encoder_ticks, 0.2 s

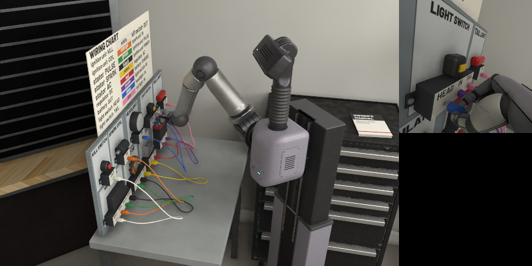R joints 151 15 -47 129 44 42 36, 308 -558 235, 45 -51 -73, -48 -83 29, 2, tips 13 28 104, 13 48 105, 6 38 52, -9 36 47. Torso joints 789. Base. Camera 808 1054 1122, -35 -80 -49, -91 40 -1
3771,2217,1515,3510,2548,2531,2460,2,13,28,104,13,48,105,6,38,52,-9,36,47,789,0,0,2048

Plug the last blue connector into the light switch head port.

3770,2218,1517,3508,2548,2530,2459,0,15,44,98,17,29,96,6,38,53,-9,36,47,789,0,0,2048
